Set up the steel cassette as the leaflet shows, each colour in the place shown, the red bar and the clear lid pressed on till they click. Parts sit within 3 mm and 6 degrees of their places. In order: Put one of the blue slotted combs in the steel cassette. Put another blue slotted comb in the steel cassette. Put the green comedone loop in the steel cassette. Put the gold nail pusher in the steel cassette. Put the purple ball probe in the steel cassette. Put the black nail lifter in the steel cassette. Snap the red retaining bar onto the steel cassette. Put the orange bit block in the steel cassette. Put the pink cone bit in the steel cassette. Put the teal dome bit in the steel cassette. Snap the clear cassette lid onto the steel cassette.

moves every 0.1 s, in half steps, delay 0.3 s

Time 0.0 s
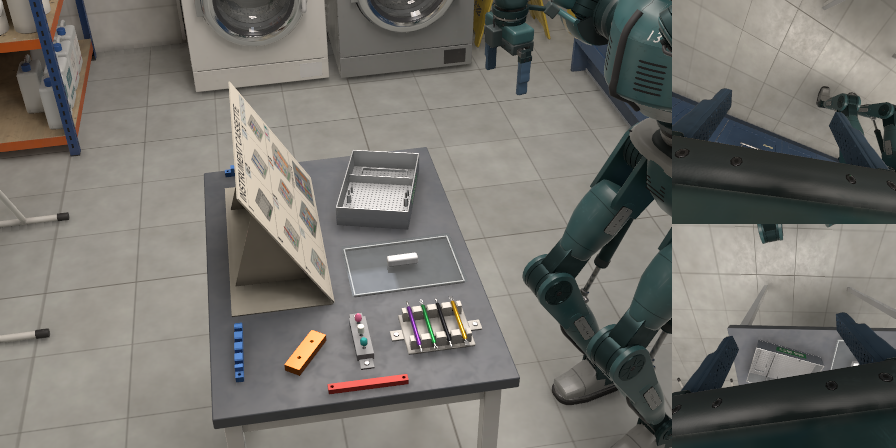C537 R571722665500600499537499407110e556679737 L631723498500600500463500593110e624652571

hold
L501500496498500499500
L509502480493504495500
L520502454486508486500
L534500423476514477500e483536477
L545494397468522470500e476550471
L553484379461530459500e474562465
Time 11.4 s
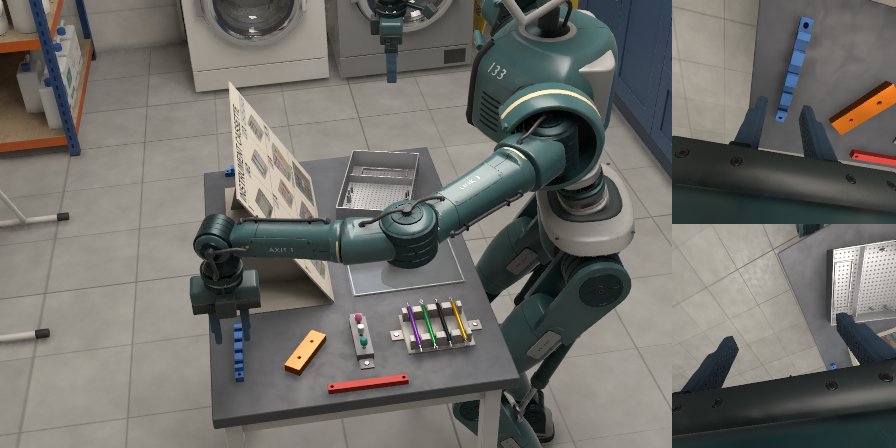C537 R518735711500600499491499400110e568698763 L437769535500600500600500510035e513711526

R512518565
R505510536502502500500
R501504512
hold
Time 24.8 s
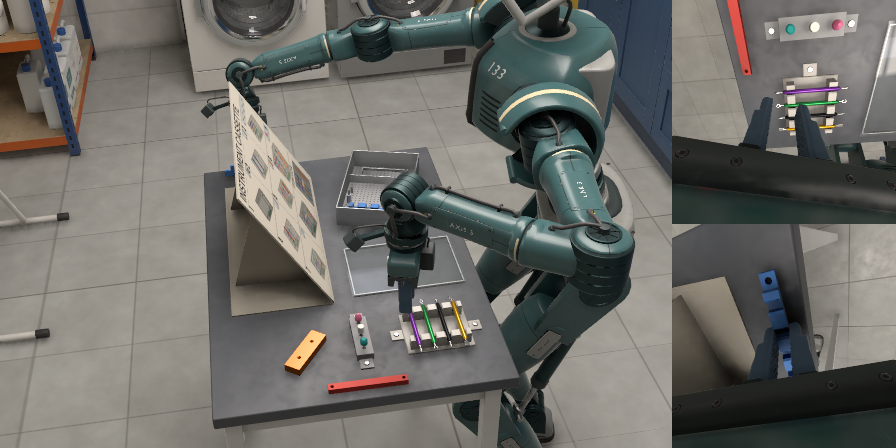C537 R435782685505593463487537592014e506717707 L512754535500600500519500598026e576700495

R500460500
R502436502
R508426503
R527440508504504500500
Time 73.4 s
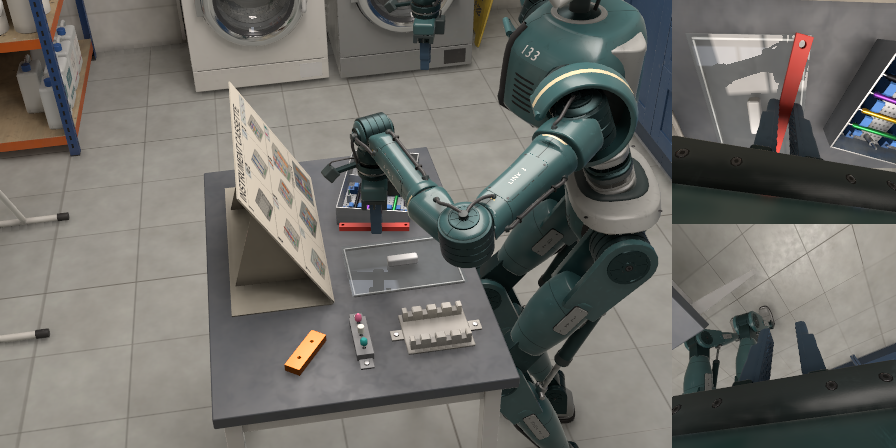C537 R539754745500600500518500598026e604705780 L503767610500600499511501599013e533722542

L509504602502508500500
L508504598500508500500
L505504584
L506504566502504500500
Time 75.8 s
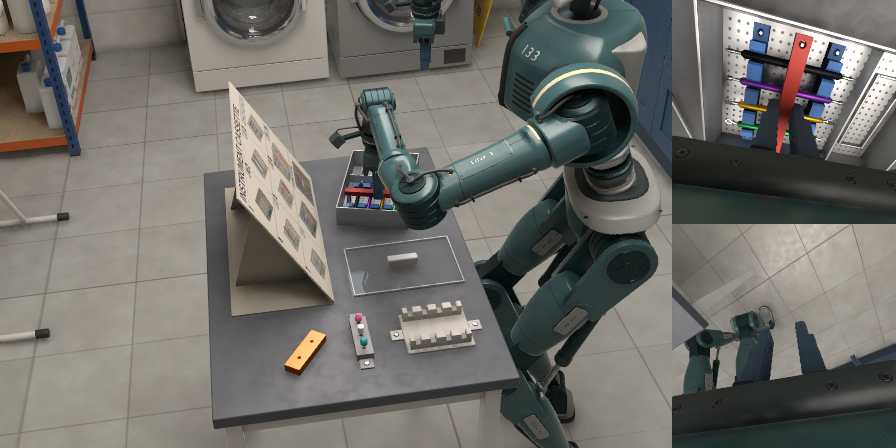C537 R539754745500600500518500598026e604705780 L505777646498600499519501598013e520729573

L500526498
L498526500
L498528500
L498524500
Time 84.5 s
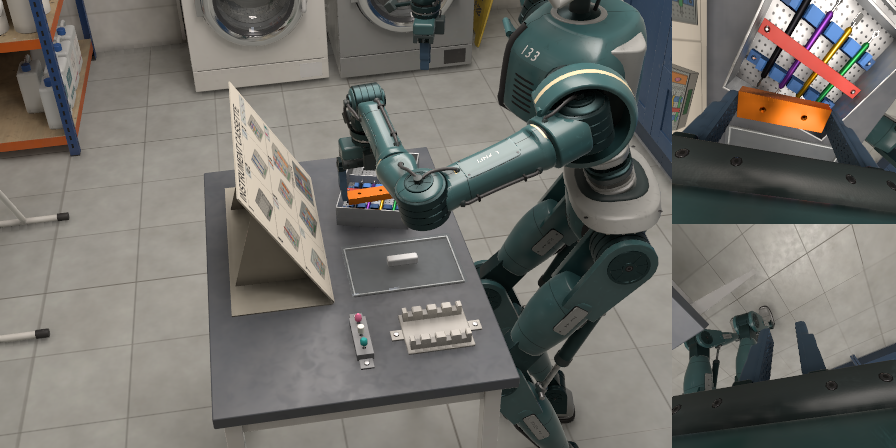C537 R539754745500600500518500598026e604705780 L501767639500600499599500511095e519721569

L520500597502524500500
L519500583502520500500
L516498567500516502500
L507500538500510502500
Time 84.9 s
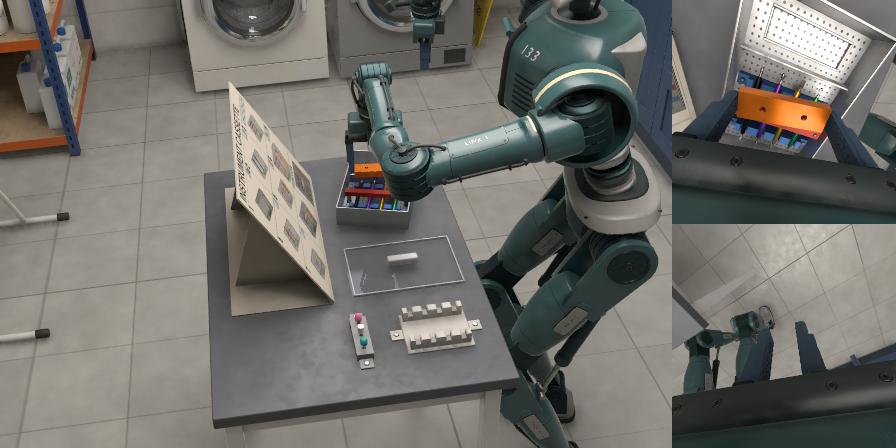C537 R539754745500600500518500598026e604705780 L506768661500600499600500491095e516720590

hold
hold
hold
hold
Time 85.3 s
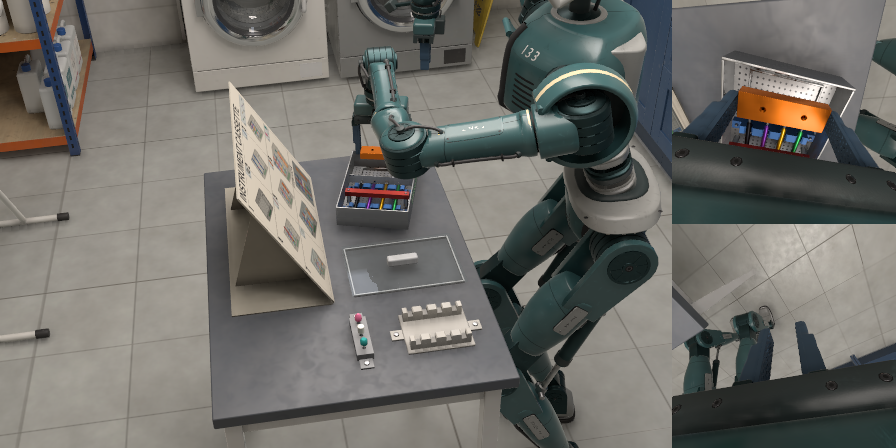C537 R539754745500600500518500598026e604705780 L509768673499600499598500481095e517719599

hold
L504502500490500499500
L506508501480500496500
L504518504478502496500
L500528502482502498500
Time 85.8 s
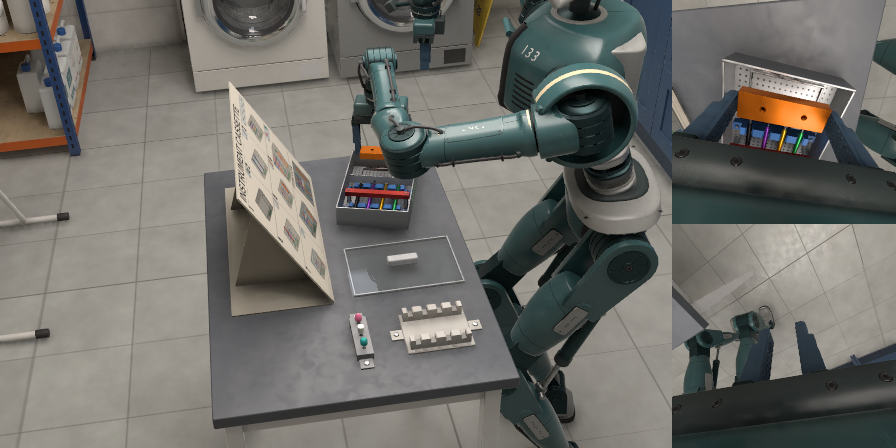C537 R539754745500600500518500598026e604705780 L509768673499600499598500481095e517719600

L500532498490500499500
L500534498
L500528500
L500522500
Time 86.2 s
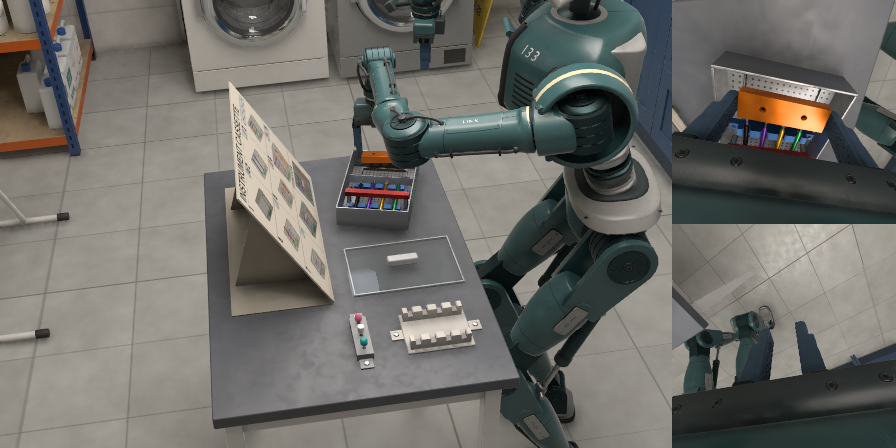C537 R539754745500600500518500598026e604705780 L509772673502599484598495481095e519720608

L500516500
L498512500
L498506502
L498504502
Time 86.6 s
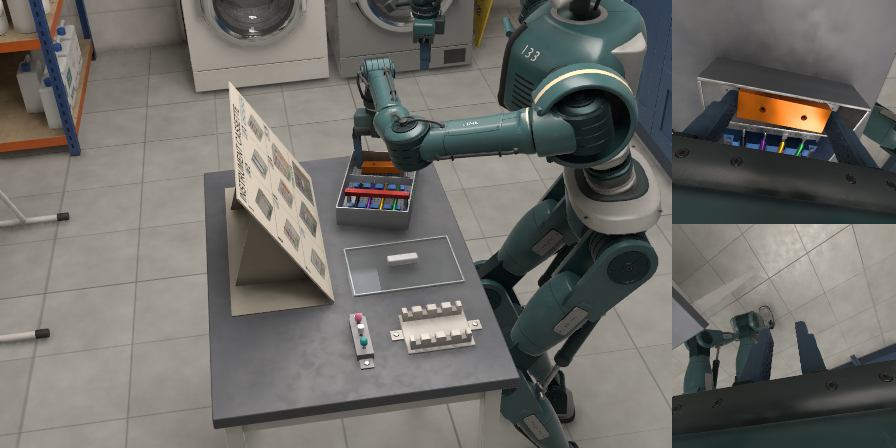C537 R539754745500600500518500598026e604705780 L509778673502599483598495481095e519722608

L498500504
L496500504502500500500
L496502502510500501500
L496506502518500504500
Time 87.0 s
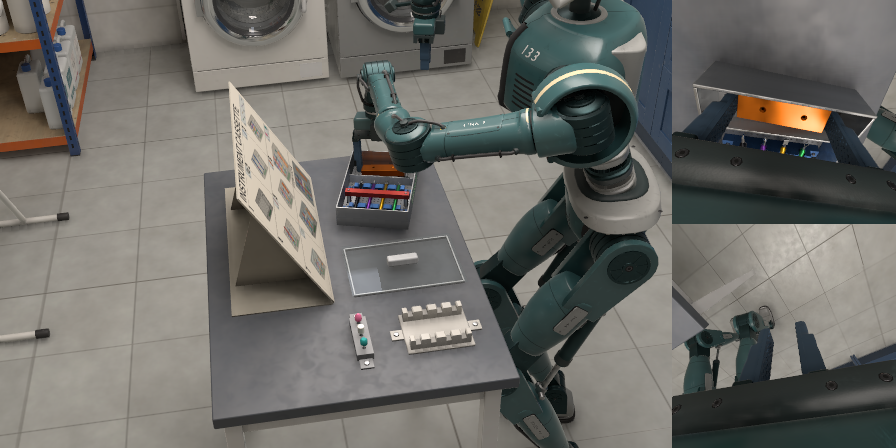C537 R539754745500600500518500598026e604705780 L509779673502599483598495481095e520723608

L498508500522500504500
L498510500520500504500
L498510498
L498510498504500500500
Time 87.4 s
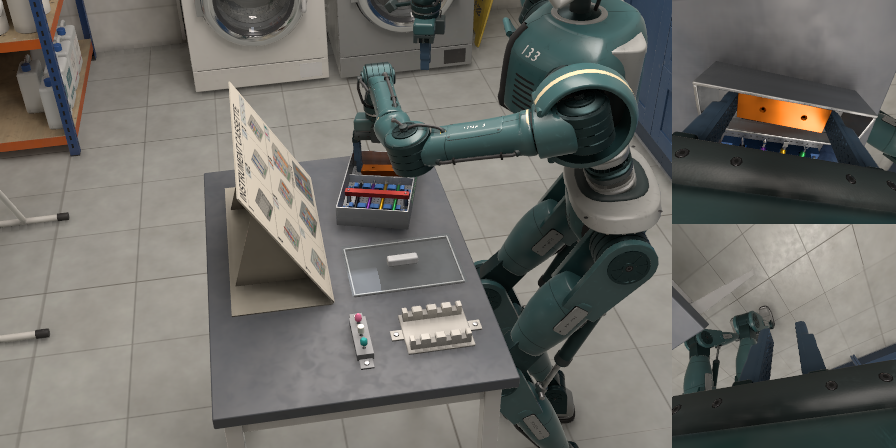C537 R539754745500600500518500598026e604705780 L509780674500600492598498481095e519725602

hold
hold
L498494498
L498476498
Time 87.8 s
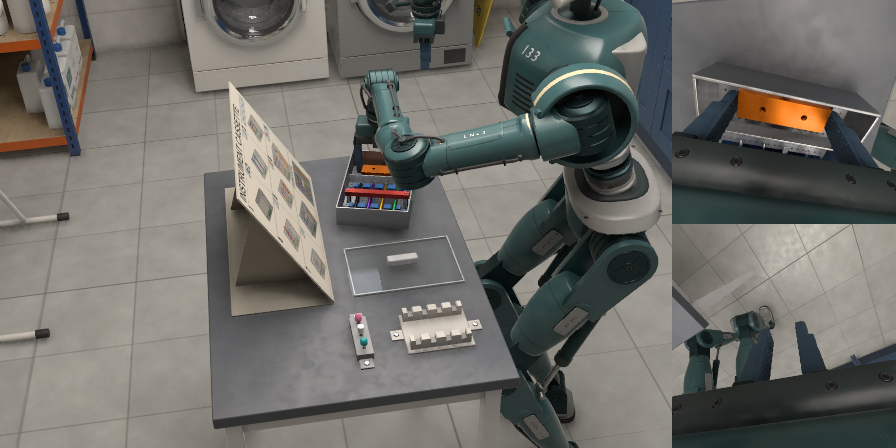C537 R539754745500600500518500598026e604705780 L509781674499600500598501481095e519726599

L498458500e492472503
L498452502
L502452502
L502456500
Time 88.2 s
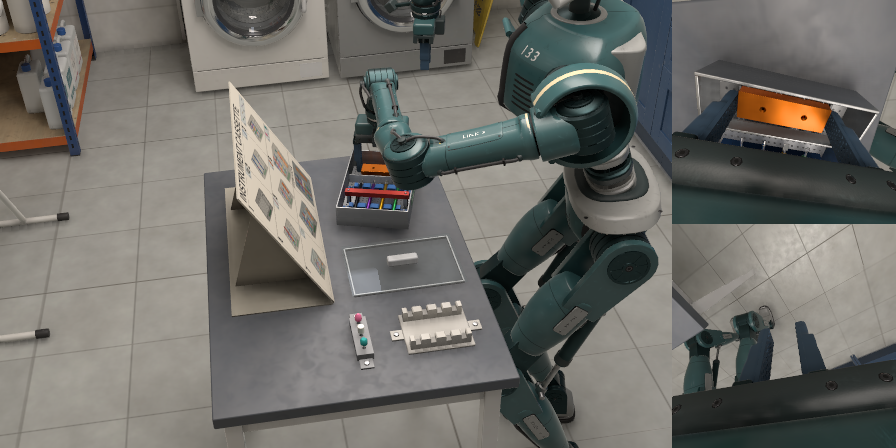C537 R539754745500600500518500598026e604705780 L509778673499600500598500481095e518723599

L500472500
hold
hold
hold
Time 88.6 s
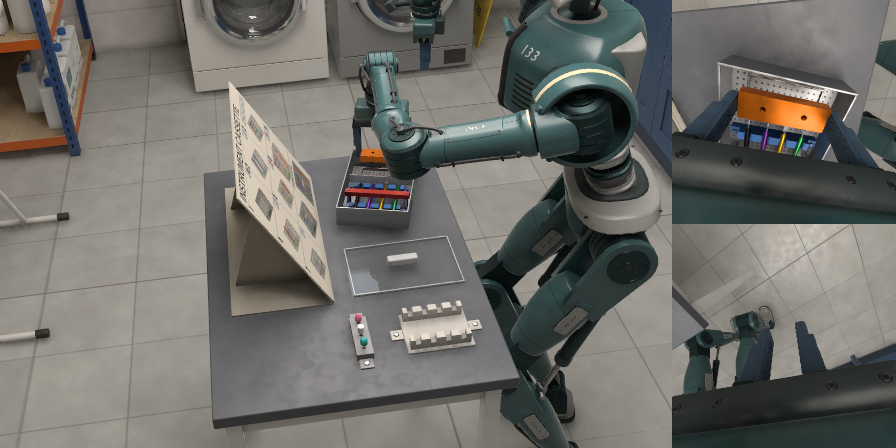C537 R539754745500600500518500598026e604705780 L509768673499600500598501481095e517719599

L502504500490500497500
L504508498480500496500
L504516500478500496500
L502526500482500498500
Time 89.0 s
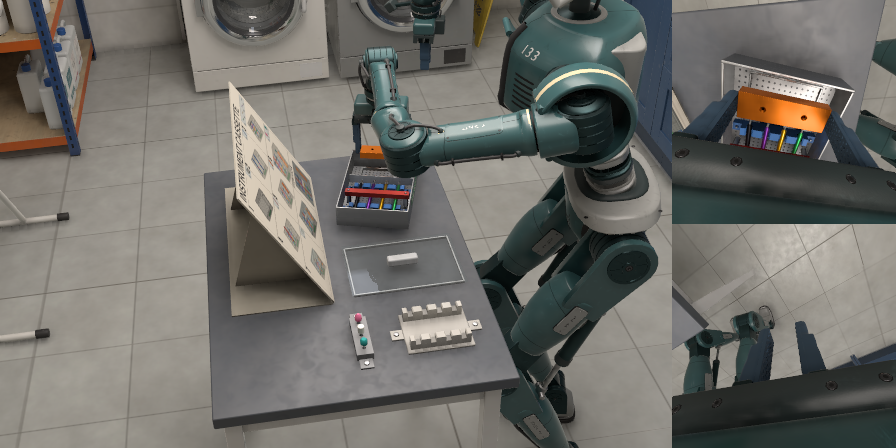C537 R539754745500600500518500598026e604705780 L509768673500600497598499481095e517719600

L500534500490500499500
L498534500
L498528500
L500520500
